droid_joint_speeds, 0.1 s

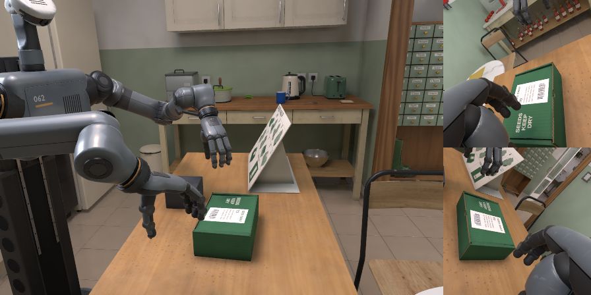R joints 57 73 -53 95 111 -52 -35, 633 -228 188, 6 12 -99, 51 85 13, 80, tips 17 -2 123, 28 95 125, 6 95 125, -17 95 121. L joints 31 54 -25 118 66 -71 2, 568 152 185, 4 -2 -100, -67 74 -4, 80, tips 16 2 124, 28 -95 125, 6 -95 124, -17 -95 121. Torso joints 653. Base. Camera 943 -732 522, -35 89 -30, 94 35 -3

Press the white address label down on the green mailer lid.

[0.00, 0.00, 0.00, -0.01, 0.01, 0.00, -0.01, 0.16, 0.000, 0.000, 0.000, 0.000, 0.000, 0.000, 0.000, 0.000, 0.000, 0.000, 0.000, 0.000, -0.63, 0.42, 0.71, 0.37, 0.24, 0.13, 0.07, 0.16, 0.000, 0.000, 0.000, 0.000, 0.000, 0.000, 0.000, 0.000, 0.000, 0.000, 0.000, 0.000, 0.000, 0.000, 0.000, 0.00]
